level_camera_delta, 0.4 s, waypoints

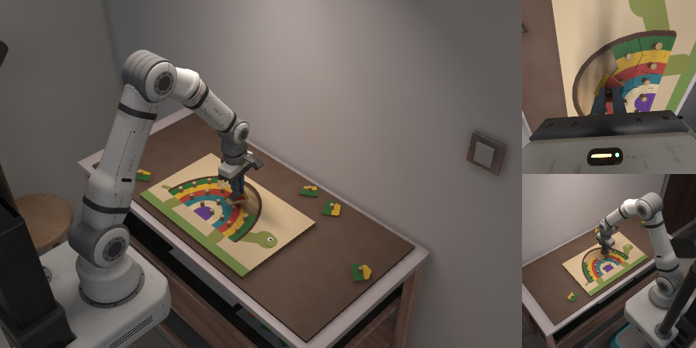R -103 1191 1354, 1 100 -1, -59 0 -81, 11. Base. Camera 2068, -2 64 77, 100 3 0

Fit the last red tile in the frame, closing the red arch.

R488504524501516501489 B500500500
